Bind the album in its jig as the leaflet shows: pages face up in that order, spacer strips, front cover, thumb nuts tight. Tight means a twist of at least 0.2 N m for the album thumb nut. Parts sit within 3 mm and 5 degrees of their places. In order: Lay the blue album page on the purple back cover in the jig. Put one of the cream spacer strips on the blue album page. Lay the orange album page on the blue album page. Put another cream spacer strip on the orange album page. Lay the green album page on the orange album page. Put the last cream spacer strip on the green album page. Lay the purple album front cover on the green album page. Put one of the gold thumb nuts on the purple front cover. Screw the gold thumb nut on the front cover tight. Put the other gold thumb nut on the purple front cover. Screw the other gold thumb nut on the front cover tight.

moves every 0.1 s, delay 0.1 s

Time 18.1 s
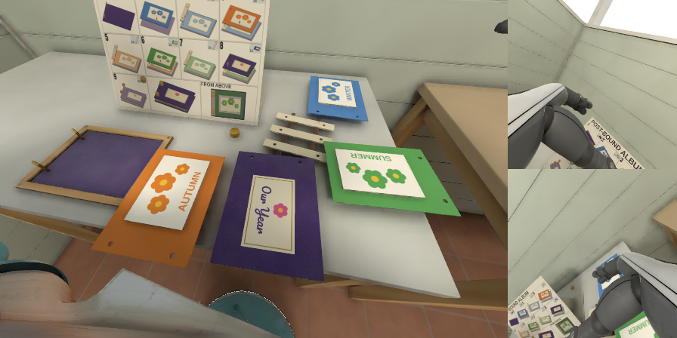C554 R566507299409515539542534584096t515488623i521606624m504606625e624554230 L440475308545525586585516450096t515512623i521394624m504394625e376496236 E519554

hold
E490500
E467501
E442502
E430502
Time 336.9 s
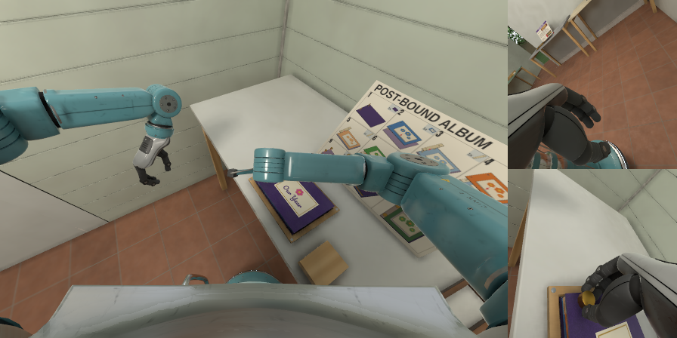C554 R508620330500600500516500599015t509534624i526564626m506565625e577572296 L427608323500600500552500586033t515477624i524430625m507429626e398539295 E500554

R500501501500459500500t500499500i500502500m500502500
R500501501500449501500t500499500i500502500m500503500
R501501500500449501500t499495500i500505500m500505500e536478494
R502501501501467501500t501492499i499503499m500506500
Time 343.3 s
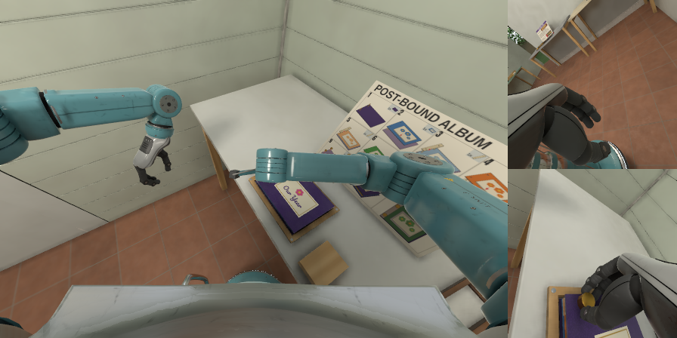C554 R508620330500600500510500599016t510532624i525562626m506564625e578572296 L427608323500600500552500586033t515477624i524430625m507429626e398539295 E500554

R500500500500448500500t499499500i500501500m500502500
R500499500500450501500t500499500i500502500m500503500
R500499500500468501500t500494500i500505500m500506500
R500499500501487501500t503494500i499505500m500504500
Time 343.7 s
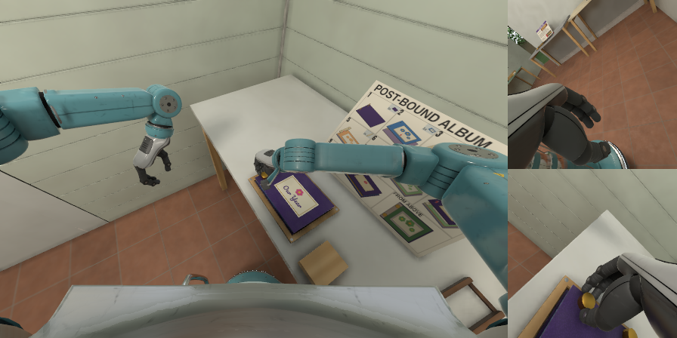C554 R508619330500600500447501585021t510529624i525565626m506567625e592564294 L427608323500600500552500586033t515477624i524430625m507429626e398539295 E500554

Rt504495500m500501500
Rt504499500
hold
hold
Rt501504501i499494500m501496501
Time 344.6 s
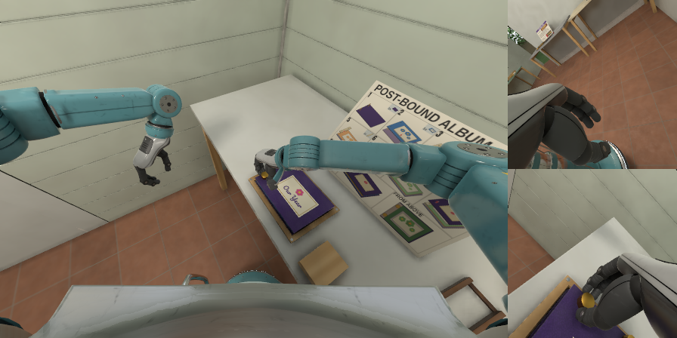C554 R508619330500600500444500583020t515529625i524564626m506564626e594563294 L427608323500600500552500586033t515477624i524430625m507429626e398539295 E500554

R500500499500508500500t500501499i500498499m500499499
R500500499500515500500t501511496i499493497m499493496e492504502
R500500500500521500500t503522491i498487495m499487494
R500500500500524500500t504529488i497484494m499484493
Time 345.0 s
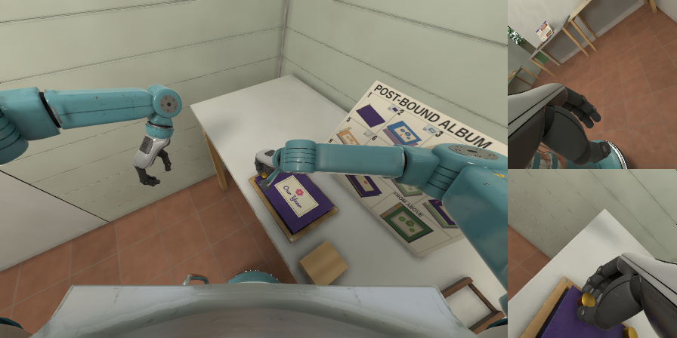C554 R508620330500600499458500591017t514531624i524563625m506564625e592564294 L427608323500600500552500586033t515477624i524430625m507429626e398539295 E500554

R501499500500525500500i497485495
R501499500500525499500t506527489
R501499500500526499500e478507505
R501499500500526499500t508527489m499484493
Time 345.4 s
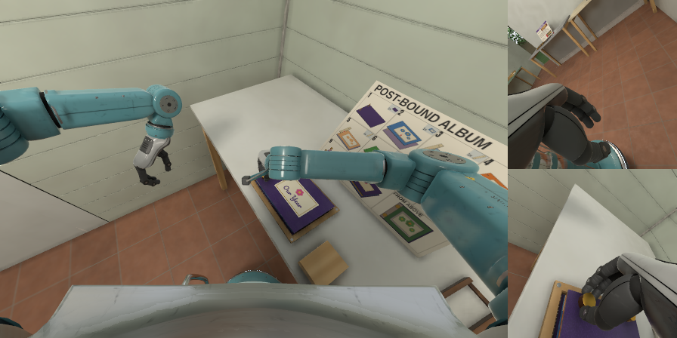C554 R508620330499600500492500600015t512532623i524561625m506564625e585569295 L427608323500600500552500586033t515477624i524430625m507429626e398539295 E500554

R502499500500524499500
R502500500500515499500
hold
Rt511527489
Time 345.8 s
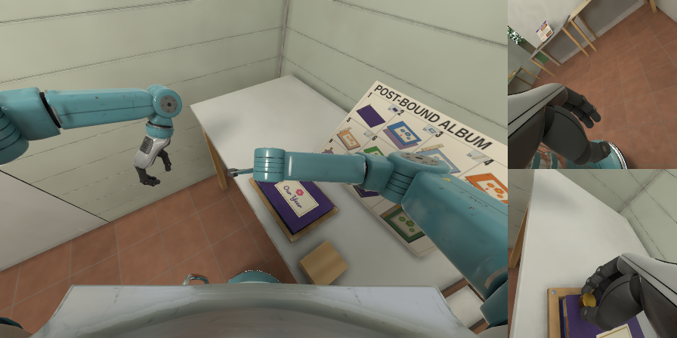C554 R508620330500600500519500598015t510532623i525561625m505564625e577572296 L427608323500600500552500586033t515477624i524430625m507429626e398539295 E500554

hold
R500500500500500500500
hold
Rt512527489i496486495
hold
R500500500500500500500
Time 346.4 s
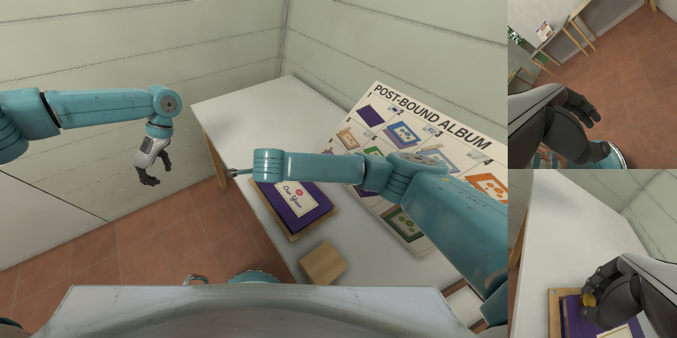C554 R508620330499600500519500598015t513532623i524561625m505564625e576572296 L427608323500600500552500586033t515477624i524430625m507429626e398539295 E500554

hold
hold
hold
Rt508526489m500485493
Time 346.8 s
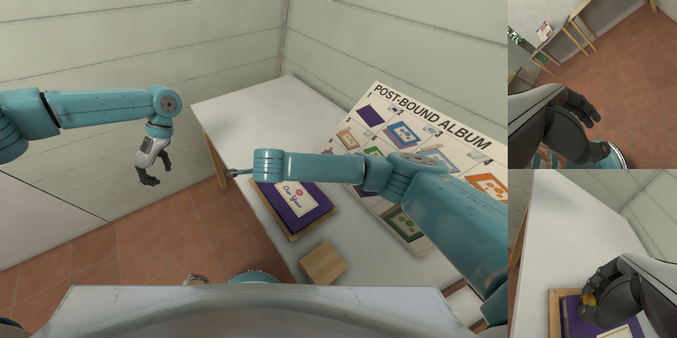C554 R508620330499600500519500598015t515532624i524561625m505563625e576572296 L427608323500600500552500586033t515477624i524430625m507429626e398539295 E500554

R501499500499498500500t504513496i499493498m501493497
R502499500499493500500t499500500i500501500m501500500
R502499500500476500500t498499500m500501500
R501499500500458500500t498499500i499502500m500502500
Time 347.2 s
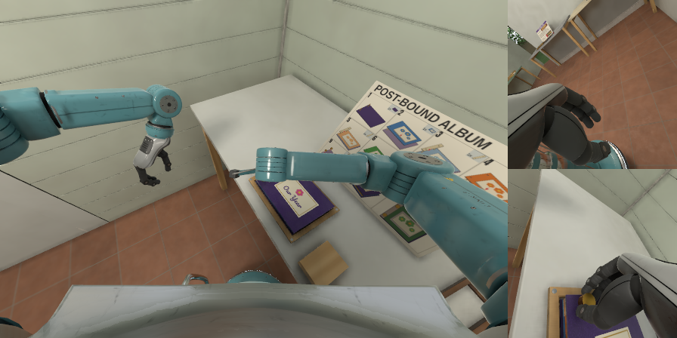C554 R508620330500600500510500599018t517530624i525562625m505564625e578571296 L427608323500600500552500586033t515477624i524430625m507429626e398539295 E500554

R501499500500449500500t498499500i500502500m499502500e539477495
R501499500500451500500t499497500i500503500m500503500
R500499500500468501500t499495500i500505500m500504500
Rm501502500
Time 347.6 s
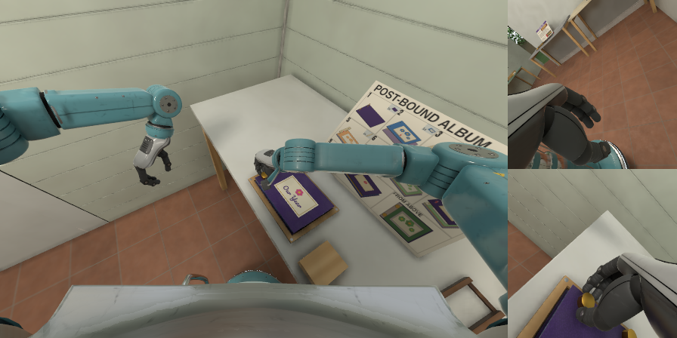C554 R508620330501600500447501585023t515528624i524565626m505567625e592564294 L427608323500600500552500586033t515477624i524430625m507429626e398539295 E500554

Rt500498500
Rm501500500
Rt500503500i500496500m501498500
R501500500t500505500i500494500m501495500
Ri500494500
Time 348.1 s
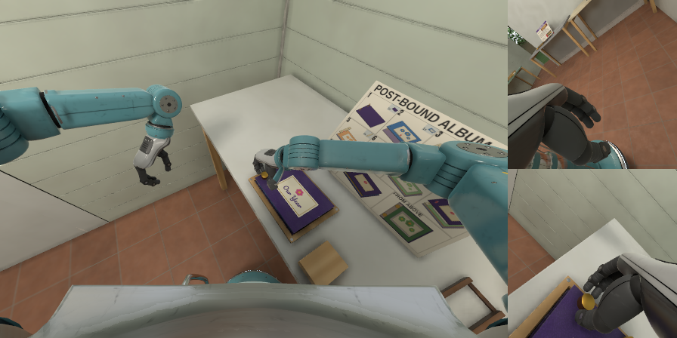C554 R508619330500600500442500582028t515525624i524568626m506568625e594562294 L427608323500600500552500586033t515477624i524430625m507429626e398539295 E500554

R501500499500501500500t500504500i500494500m500495500
R500500499500503500500t500504500i500499500m500499500
R500500500500505500500t501509498i499494498m500495498
R500500500500507500500t502520493i498488496m499489495
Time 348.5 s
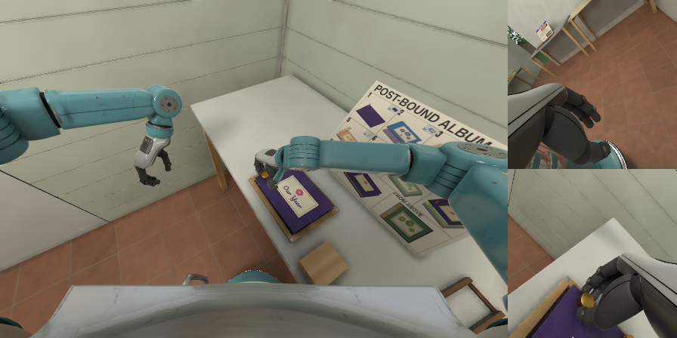C554 R509619330500600500444500583020t515529625i525564626m507565626e594563293 L427608323500600500552500586033t515477624i524430625m507429626e398539295 E500554

R500500500500514500500t504529488i497484494m499485493
R500500500500521500500
R500499500500525499500t505528488i497484494m499484493e484508504
R501499500500526499500
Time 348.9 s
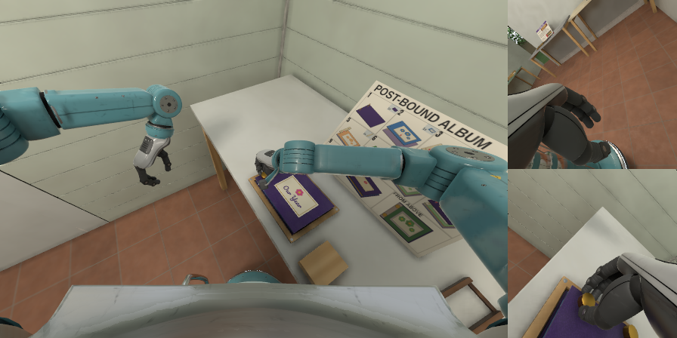C554 R508620330499600499465500594015t512532624i525561625m506564625e589567294 L427608324500600500552500586033t515477624i524430625m507429626e398539295 E500554

R501500500500526500500m499483493
R501500500500526500500
R502499501500526499500t511527489m500482492
R502499501500524499500e479506504
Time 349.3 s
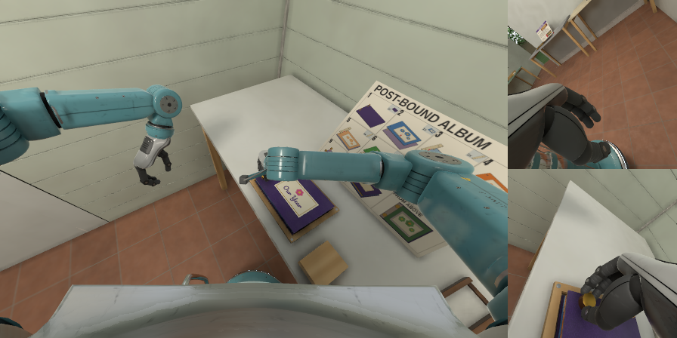C554 R508620330499600500497500600014t508533623i526560625m506564626e583570295 L427608324500600500552500586033t515477624i524430625m507429626e398539295 E500554

R501499500500515499500t514527489i495485494
R501499499500506499500
Rt516527488
R502500499
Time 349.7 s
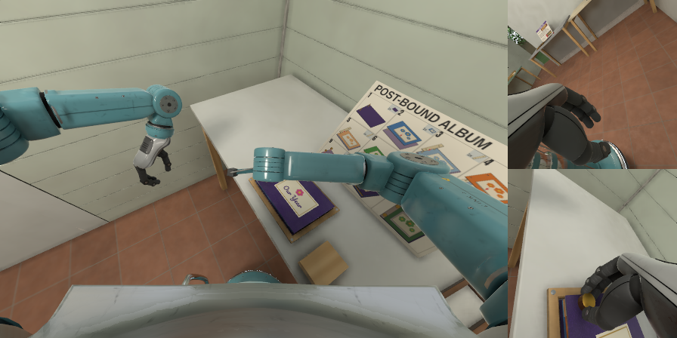C554 R508619330500600500520500598014t508533623i525560625m508564626e577572296 L427608323500600500552500586033t515477624i524430625m507429626e398539295 E500554

R500500500500500500500
Rt517528488
hold
hold
R500499499
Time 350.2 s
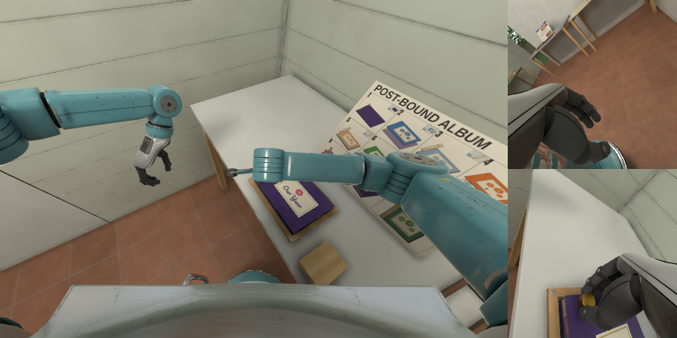C554 R508620330500600500519500598015t514532624i525561625m507563625e576572296 L427608323500600500552500586033t515477624i524430625m507429626e398539295 E500554

Rt511528488m498484492
R501499499t502514496i498493498m499492497
R502499499t492497501i501501500m501500500
R503500497t488489503i501503501m501502501
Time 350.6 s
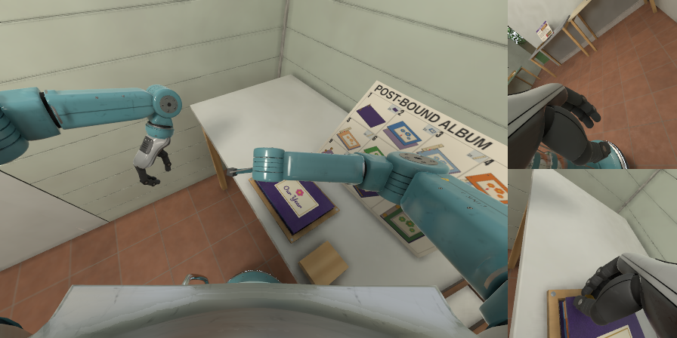C554 R508619330499600501520500598005t528541621i524558624m506562625e576572296 L427608323500600500552500586033t515477624i524430625m507429626e398539295 E500554

Rt488489502i501504500m501503500
R503500499t491495500i500503500m500501499
Rt496496499i500502499m500502499
Rt498493500i499507500m500506500
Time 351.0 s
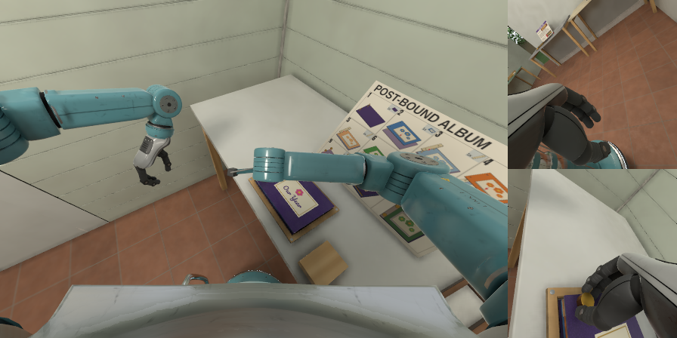C554 R508619330500600500520500598021t516529624i525564625m508566625e577572296 L427608324500600500552500586033t515477624i524430625m507429626e398539295 E500554

Rt500494501i499508500m499505500
Ri499506500
Ri499501500m499500500
hold
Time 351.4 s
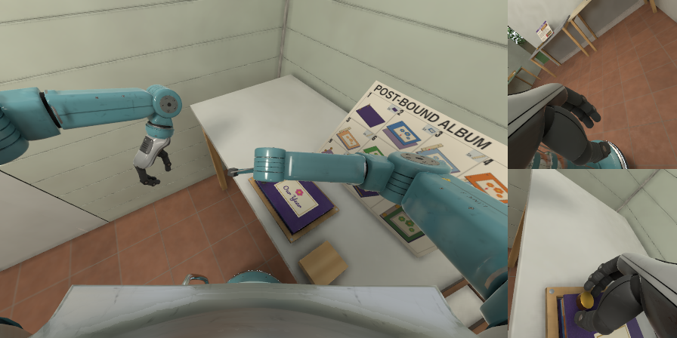C554 R509619330500600500520500598034t515522625i524571625m506571625e577572296 L427608324500600500552500586033t515477624i524430625m507429626e398539295 E500554

Rt500501500
hold
R499500500
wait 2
R500499500 L500500499500499500500
R500491500 L500500497500493501500
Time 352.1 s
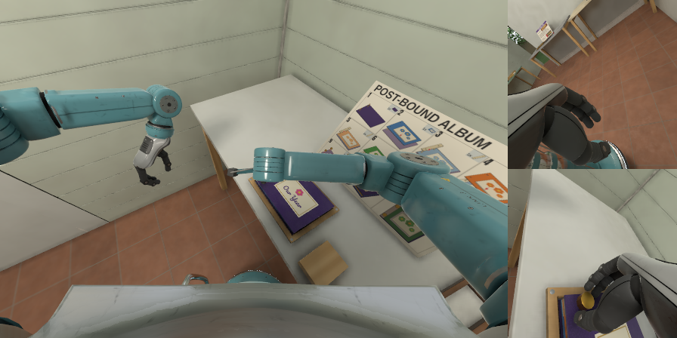C554 R508619330500600500520500598033t515523625i524571625m506571625e577572296 L427608323500600500551500586033t515477624i524430625m507429626e398539295 E500554

R502483500 L499499494499486501500
R509477498501499501500 L499499491499478502500
R518477496503497502500 L498499488499473502500
R529482493505494504500 L499498487499471502500
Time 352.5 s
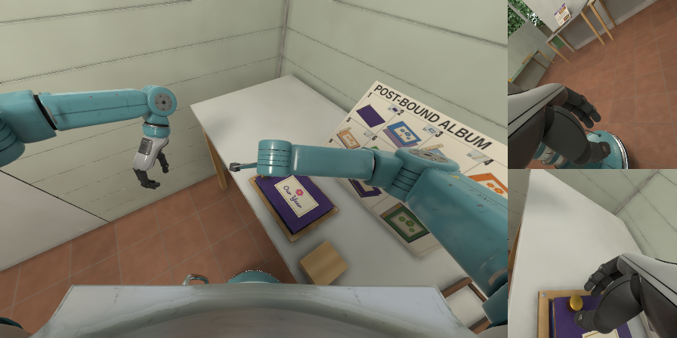C554 R512611329498600502518498598033t515523625i524571625m506571625e582569296 L427608320498600499524502597033t515477624i524430625m507429626e395540293 E500554

R538489491507492505500e554490480 L499498487498470502500e486500489
R543494490507491506500e561489470 L499499487497470502500e485499488
R544496490507491507500e561488461 L498498487497470502500e483500485
R544498489506491507500e559486453 L497498487498469501500e480501482
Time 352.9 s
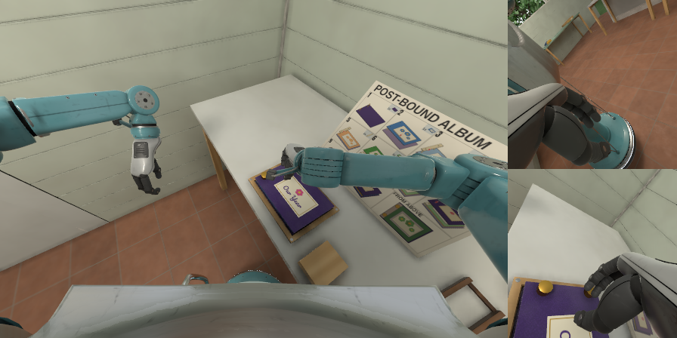C554 R526607326490599511507490599033t515523625i524571625m506571625e599566289 L426607315496600495486505599033t515477624i524430625m507429626e390540289 E500554

R544498489506491507500e555481446 L498498487498469501500e479500480
R544498489506492508500e550475441 L498499487497470501500
R544498490506492508500 L498499487497470500500
R544498490506491508500 L497499487497470500500
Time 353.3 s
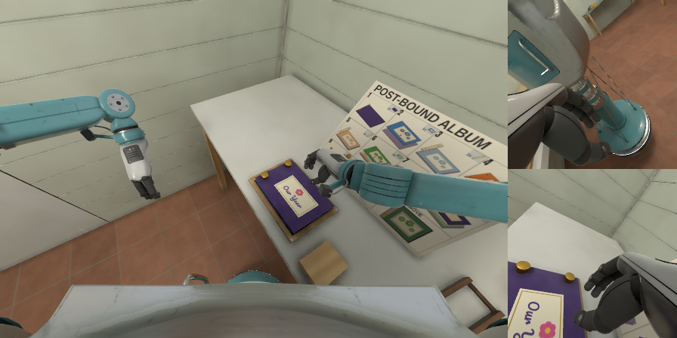C554 R547606322476595518495480598033t515523625i524571625m506571625e627555260 L425607308499599489439508579033t515477624i524430625m507429626e380541278 E500554

R544498490506491508500 L497498487497470500500
R543498491505492508500 L497498487497470499500
R539498492505492508500 L497498487497470499500
R533498493504493507500 L497499486497470499500
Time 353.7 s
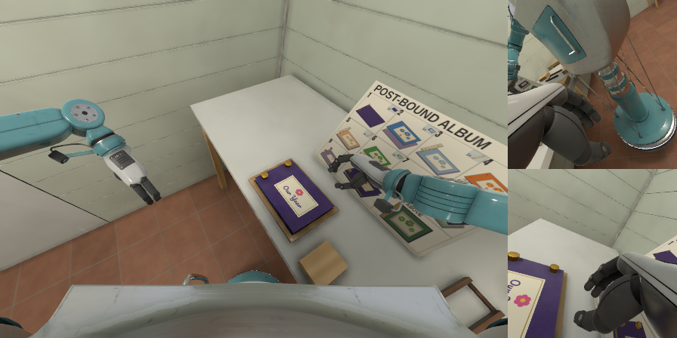C554 R564605318463590523486471595033t515523625i524571625m506571625e634541238 L424606303504599486411510545033t515477624i524430625m507429626e371541265 E500554

R526499493503494506500 L498499486497470498500
R519499495502496504500 L498498487498470498500
R512500497501497502500 L497498487498470498500
R506501499 L497498486498470498500
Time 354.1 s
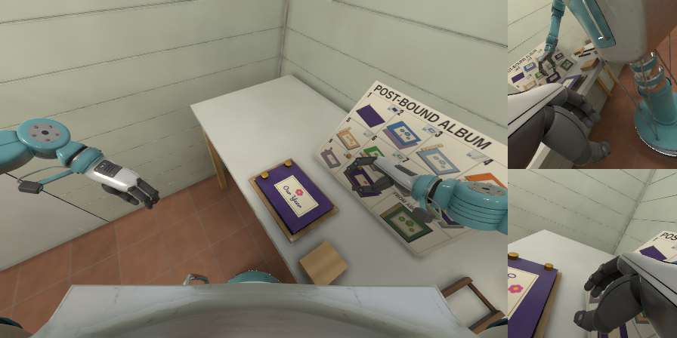C554 R573605316456587523481467592033t515523625i524571625m506571625e635536231 L424605297513598486401513501033t515477624i524430625m507429626e365540247 E500554

L497499486498470497500
R500500500 L497499486499472497500
L498499488499474498500e500496459
L499499490499480498500e500498467
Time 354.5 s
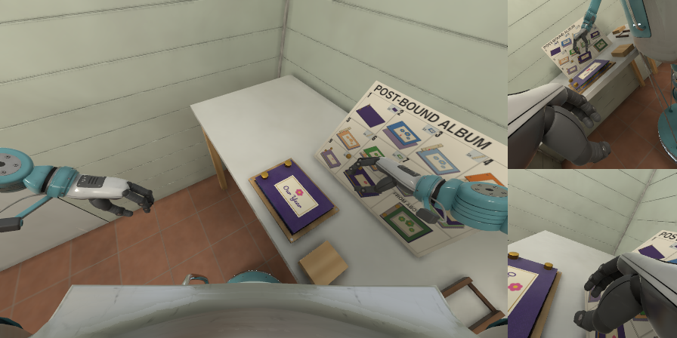C554 R573604316456587523481467592033t515523625i524571625m506571625e635536231 L423605292520597491408516465033t515477624i524430625m507429626e363538232 E500554

L499499494500486498500e501499476
L499499497500493499500
hold
L500500500500500500500
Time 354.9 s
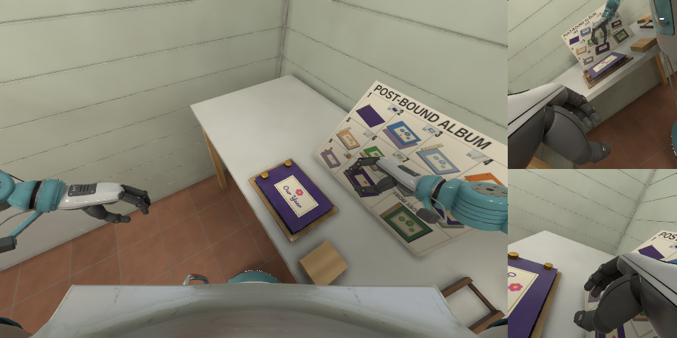C554 R573605316456587523481467592033t515523625i524571625m506571625e635536231 L423604290524597494416517449033t515477624i524430625m507429626e364537222 E500554

hold
hold
hold
hold
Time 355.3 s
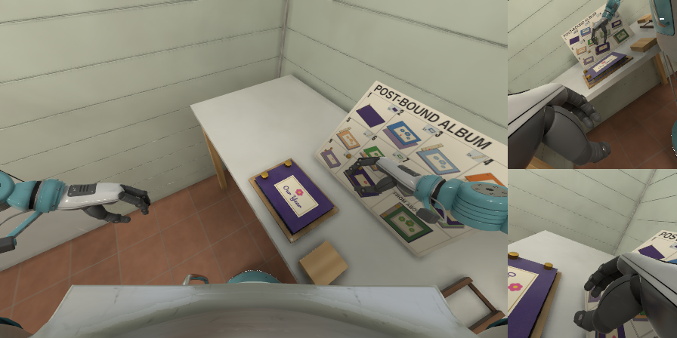C554 R573605316456587523481467592033t515523625i524571625m506571625e635536231 L423604290524597494416517449033t515477624i524430625m507429626e364537222 E500554

hold
hold
hold
hold
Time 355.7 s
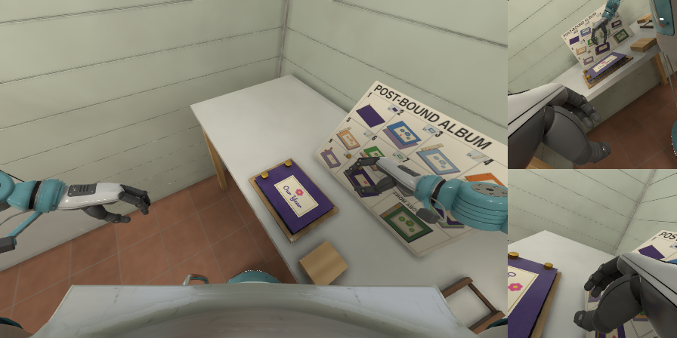C554 R573605316456587523481467592033t515523625i524571625m506571625e635536231 L423604290524597494416517449033t515477624i524430625m507429626e364537222 E500554

done
